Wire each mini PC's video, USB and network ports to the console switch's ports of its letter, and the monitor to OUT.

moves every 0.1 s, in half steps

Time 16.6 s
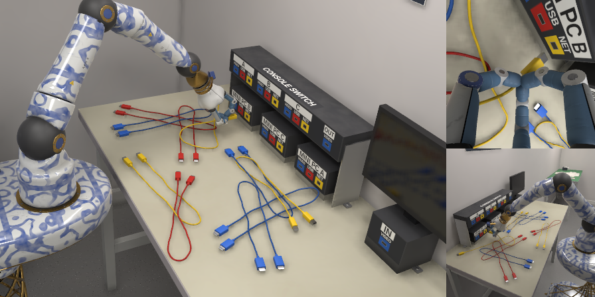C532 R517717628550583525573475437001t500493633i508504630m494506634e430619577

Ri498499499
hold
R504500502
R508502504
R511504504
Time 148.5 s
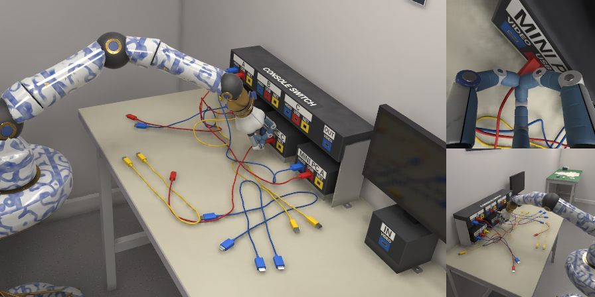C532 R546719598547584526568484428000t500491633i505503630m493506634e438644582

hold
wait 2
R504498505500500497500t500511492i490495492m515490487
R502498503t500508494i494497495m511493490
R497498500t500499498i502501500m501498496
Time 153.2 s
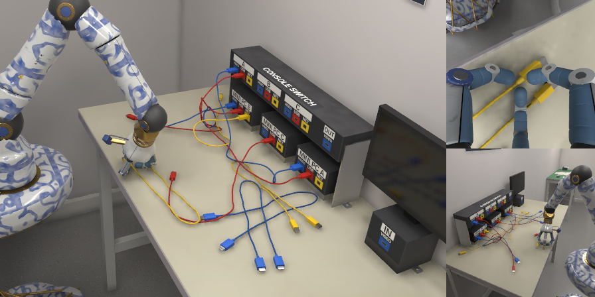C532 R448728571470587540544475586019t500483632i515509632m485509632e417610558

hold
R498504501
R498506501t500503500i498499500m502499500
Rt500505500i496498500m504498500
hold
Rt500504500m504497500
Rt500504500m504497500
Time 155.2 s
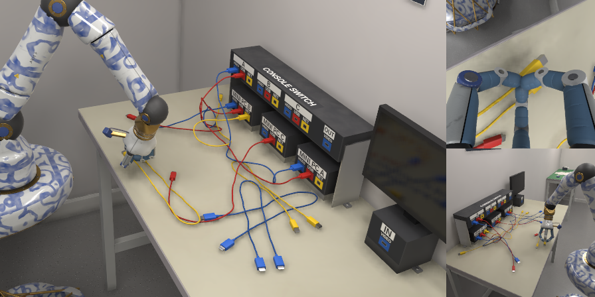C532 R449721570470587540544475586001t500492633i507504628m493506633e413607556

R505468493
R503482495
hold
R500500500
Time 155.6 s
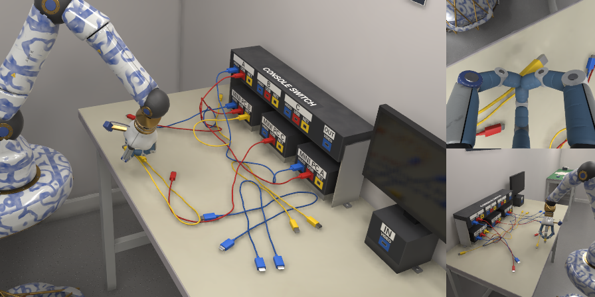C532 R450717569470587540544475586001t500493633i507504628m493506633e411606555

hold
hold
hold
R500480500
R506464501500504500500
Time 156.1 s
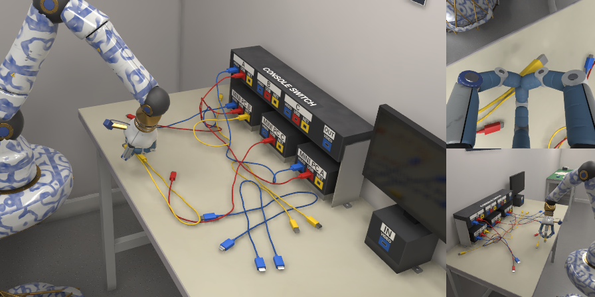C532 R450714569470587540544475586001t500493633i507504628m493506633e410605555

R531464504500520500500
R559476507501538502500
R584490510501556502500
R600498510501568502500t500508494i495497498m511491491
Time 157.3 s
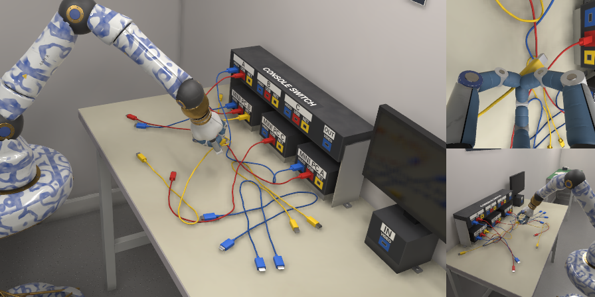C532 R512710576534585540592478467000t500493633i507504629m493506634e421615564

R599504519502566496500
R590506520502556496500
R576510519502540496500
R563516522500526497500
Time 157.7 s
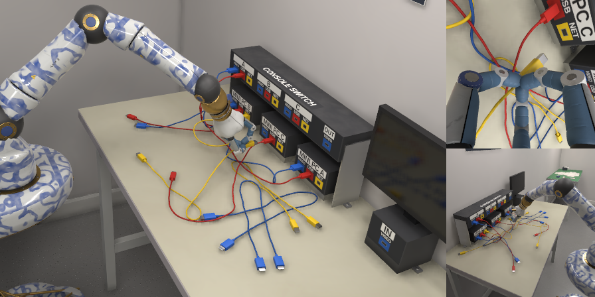C532 R531712580547584526575478437000t500493633i507504629m493506634e427625574

R557522524500516497500
R552524527
R546524522
R535522518
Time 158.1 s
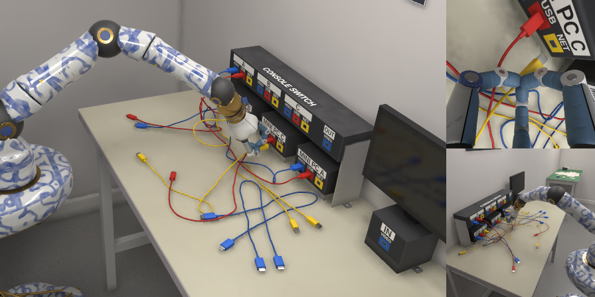C532 R541717584548584524571478434000t500493633i507504629m493506634e434635578

R520512512
R507504505t500510493i494496496m513490489
Rt500509494i496498497m511491491
hold
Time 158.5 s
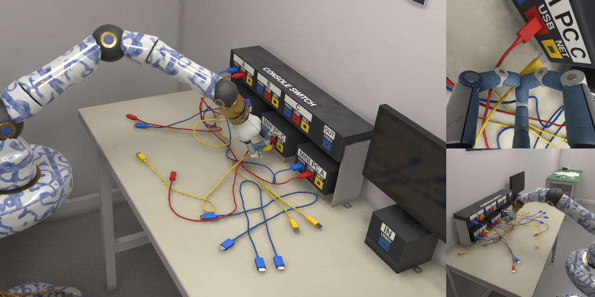C532 R543718585549584524571477434000t500493634i507504629m493506634e436638578

Ri495497497
R503500500
R507500502
R510500503
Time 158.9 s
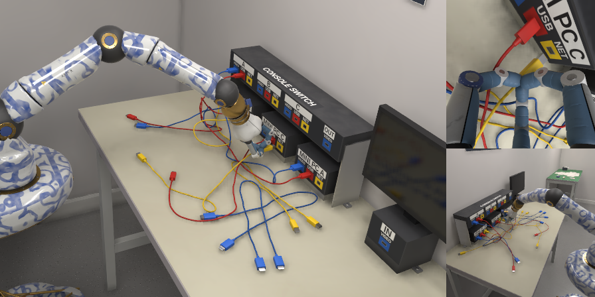C532 R544719586549584524571477434000t500493634i507504630m493506634e436638578

R511500504
R511500504
R510502503
R510502503
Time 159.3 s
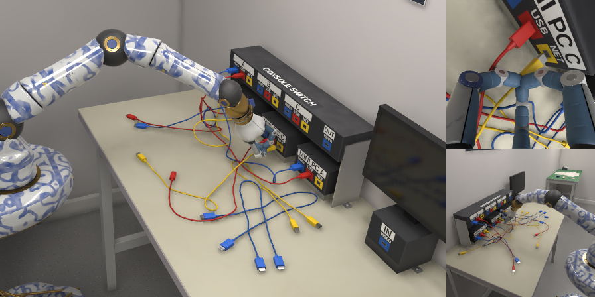C532 R546719586549584524571477434000t500493634i507504630m493506634e438641578

R510502503
R510502503
R508502501501500502500
R510500503504500502500
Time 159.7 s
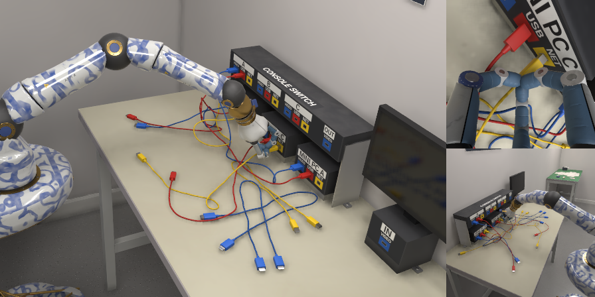C532 R548719587548584524572478434000t500493634i507504630m493506634e440643577

R510498503504500502500
R512498506506498501500t500510493i495497496m512491490
R512500506504498502500t500511492i493496495m514490488
R512500506504498502500t500512491i492495494m515489487
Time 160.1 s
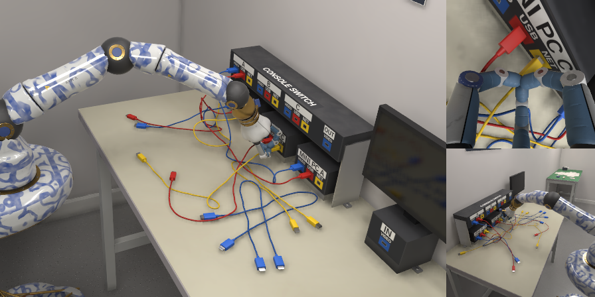C532 R549719587547584527572482434000t500493634i506504629m493506634e442645575

R513500507
R515500509i492495494
R516500508
R517500509
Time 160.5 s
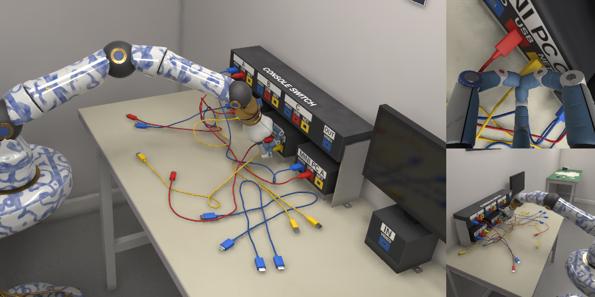C532 R551719588546584528573482434000t500492634i506503629m493506634e443647574

R520502509
R503502500500500500500
R501502502
hold
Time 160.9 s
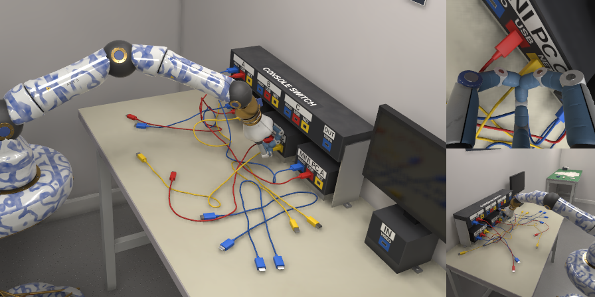C532 R551719588546584528573483434000t500492634i506503629m493506634e443647574

R504502502
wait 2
R503502500502502499500
Rt500509493i495497496m512492490
R496500498t500500496i502501500m502497495
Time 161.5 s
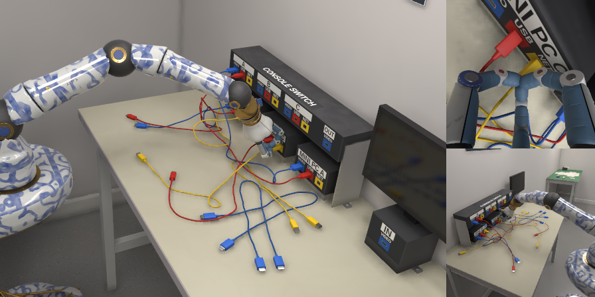C532 R551719588547584529572483433000t500492634i506503629m493506634e443646574

R491498495t500492499i507505503m494502498
R483492491t500491499i508505503m492503499
R473480486t500491501m491503500
R460468478t500496500m495502501
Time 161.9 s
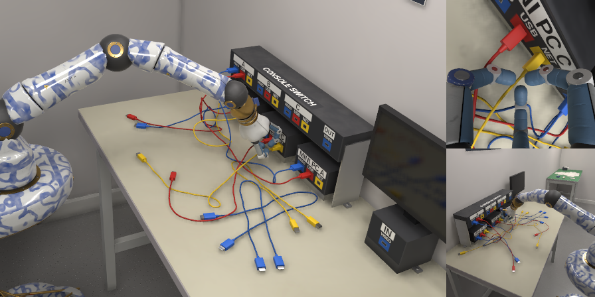C532 R547717586547584529572482433015t500483633i513508632m487508632e440641574

R451456467498502501500t500499500
R449452446498516501500
R457456427497530502500
R472468407497546505500
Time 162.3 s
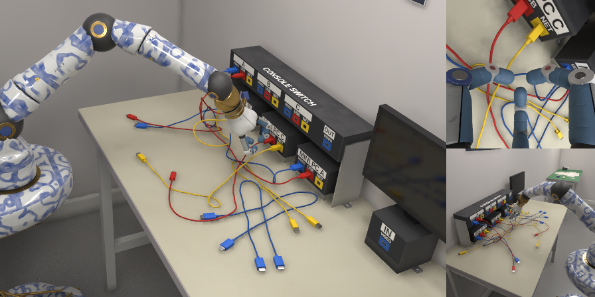C532 R537708575549584523565482426018t500482633i515508632m485509633e431628574

R485478397495558507500e481496525
R492482394495564507500e494512531
R491482392498566507500e503520526
R493482391498566507500
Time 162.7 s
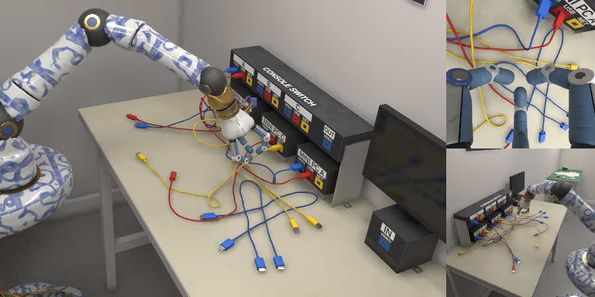C532 R534704553550587499528483406018t500482633i515508632m485509633e429628578

R494484393498564507500
R495484391498564507500
R494484390498564507500
R495484391498564507500
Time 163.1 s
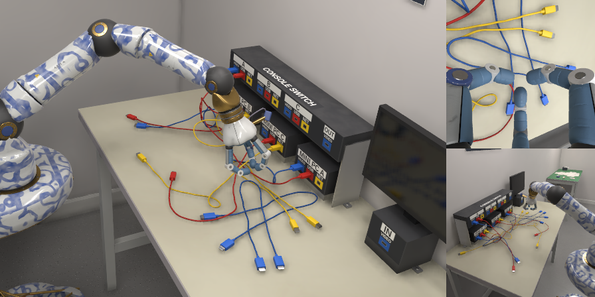C532 R533700529540589477483483403018t500482633i515508632m485509633e435636578

R495486394501564507500
R495486391501564507500
R495486391502562506500
R498492397504560505500
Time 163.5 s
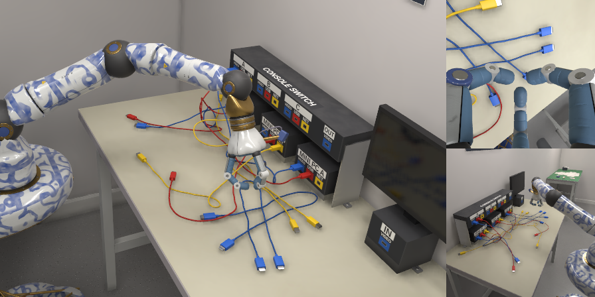C532 R531697506521591464443481420018t500482633i515508632m485509633e445645565

R502506406504554505500
R509532434502538503500
R515552460501522502500
R518554484
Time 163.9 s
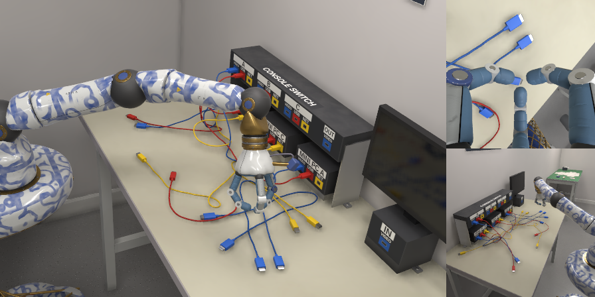C532 R532703491507592461422481441018t500482633i515508632m485509633e453656546

R515544493
R508524501
hold
hold
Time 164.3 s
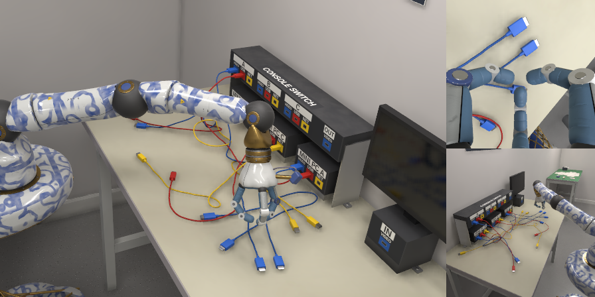C532 R534709490506592461422481441018t500482633i515508632m485509633e454659544

hold
R501514492497500500500
R505532483493500498500
R506554475489500499500e507538515
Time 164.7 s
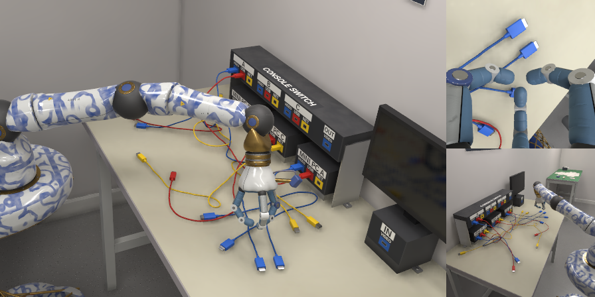C532 R534712488507591459422480441018t500482633i515508632m485509633e455661544

R505566471486500498500
R504558473486500498500
R504542479490500497500
R503528488
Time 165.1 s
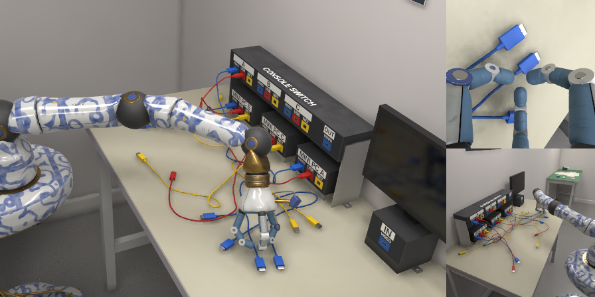C532 R535724483508587452421476443018t500482633i515508632m485509633e456669546

R503522490
R501518492
R501516492
R502510496
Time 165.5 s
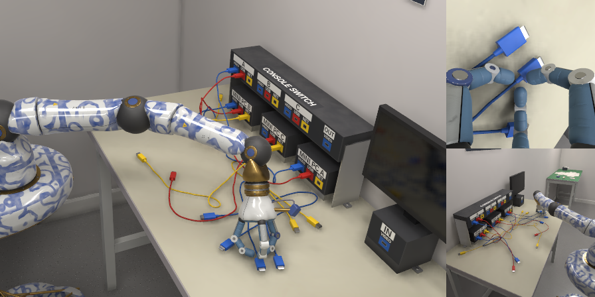C532 R536728481508587451421476444018t500482633i515508632m485509633e456671545

R500504500
hold
hold
R500504500
R502506499t500503500i498499500m502499500
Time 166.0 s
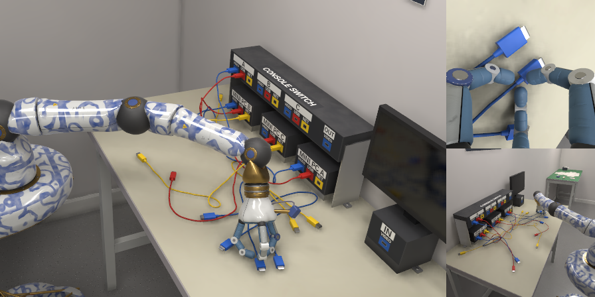C532 R536729481508587451421476443018t500483632i515508632m486509632e456672545

Rt500505500i496498500m504497500
hold
Rt500504500i496498500m503497500
Rt500504500i496498500m504497500
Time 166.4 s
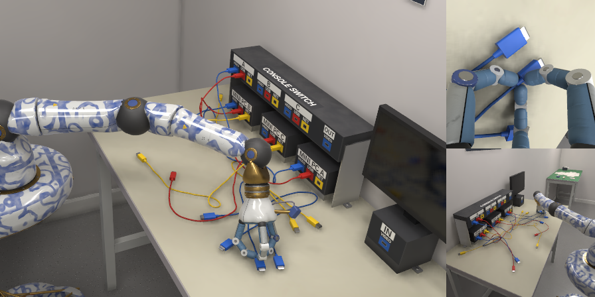C532 R536729481508587451421476444009t500488632i512507632m489506632e456672544

Rt500504500m504498500
Rt500504500i496498500m504498500
Rt500499500m499500499
R500506500t500502498i496498498m504498497
Rt500504498i494497497m506496496
Rt500504498
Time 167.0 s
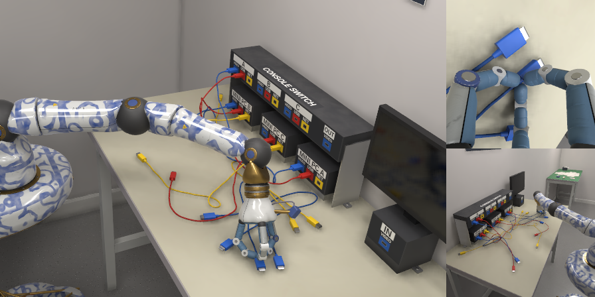C532 R536729481508587451421476444006t500491632i511506631m491506633e456672545

R500500500i495497498
R500494500t500504497i495498498m506496495
R500484503t500505496i496498498m507495494
R499474506t500506496i497498498m508495494
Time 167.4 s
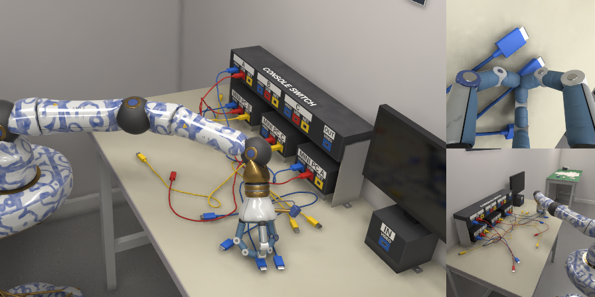C532 R536727481508587451421476443001t500491633i507504629m492506633e456671545

R497464510i496498498m508494494
R499456511t500506496m509494493
R499456511498500501500t500507495i495497497m509493492
R498468507
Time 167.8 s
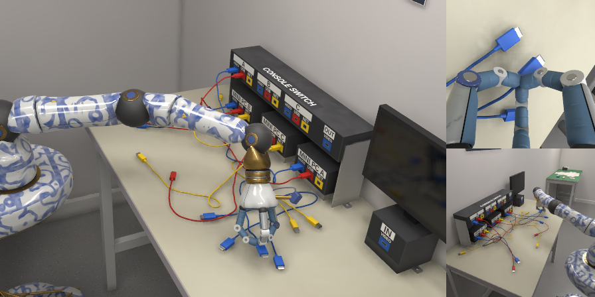C532 R536719483508587451421475443001t500492632i506504629m493506633e456667546

R498482504
R498492501
hold
hold
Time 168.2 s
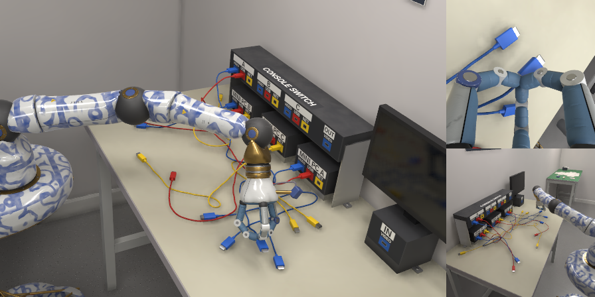C532 R535717483508587451421475444001t500492632i506504629m493506633e455666546

hold
hold
R500482500
R499466506500498500500
R496462531500486497500
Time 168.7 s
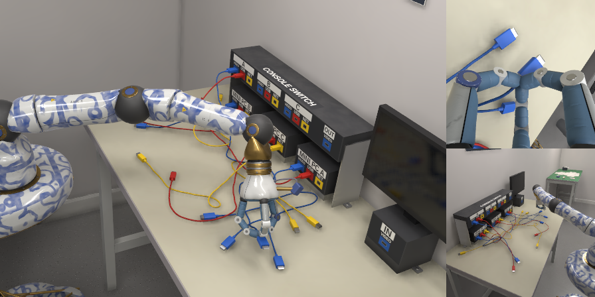C532 R535713484508587451422475443001t500492632i506504629m493506633e455664546

R490470561500472497500
R485480591499462496500t500508495i494497497m510492492e461452625
R482492603499456496500t500509494i493496495m511491490
R482500606499454496500t500508494i494497496m510492491
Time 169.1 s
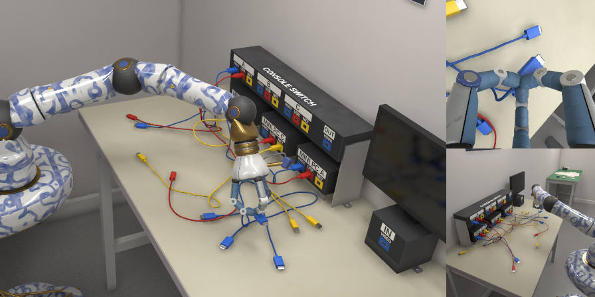C532 R534709501524586455438477425001t500492633i506504630m493506633e448654569

R480502607499454496500t500509494i493496495m512491490
R480500607500454497500t500510493i492495494m513490489
R483500608500454497500i491495493m514490488
R483500608502452496500t500511492e442446536
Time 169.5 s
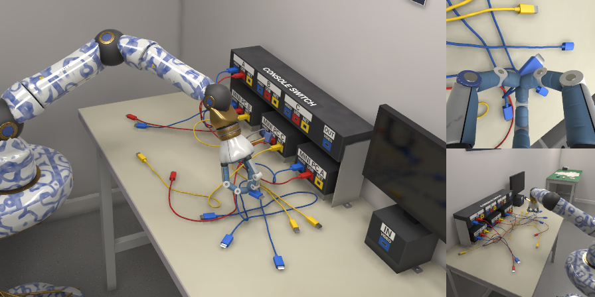C532 R530710524540585466467479408000t500492633i506504630m493506633e435641584

R483500608503452498500
R484500605503454498500
R484500605503454498500
R484500605503452498500
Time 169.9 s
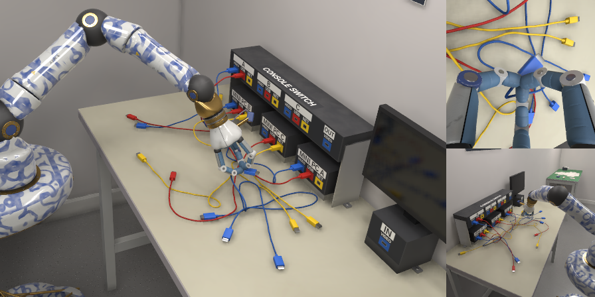C532 R527710547552584483500481402000t500492633i506504630m493507633e423630586

R485500606503452498500
R486500605505452496500
R485500606506452498500
R485500604504452499500e491478479
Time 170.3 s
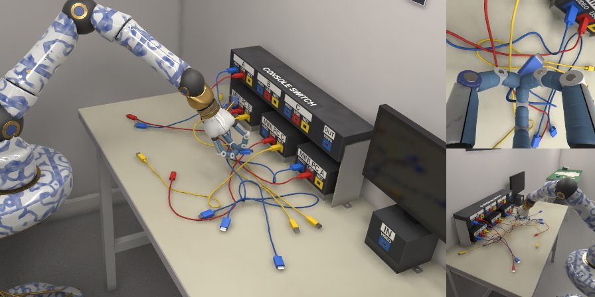C532 R524710571556583504533482407000t500492633i506504630m493507633e418621581

R486500605504454499500
R493504597504458499500
R502506586506462501500
R513512571506472501500
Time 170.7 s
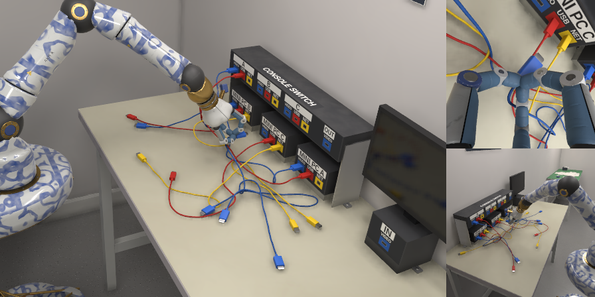C532 R523711592552582524560484422000t500492633i506504630m493507633e419620579

R522516557503480500500
R535522544
R542524530502496499500t500508494i494497496m510491491
R541522523t500509494i493496495m511491490
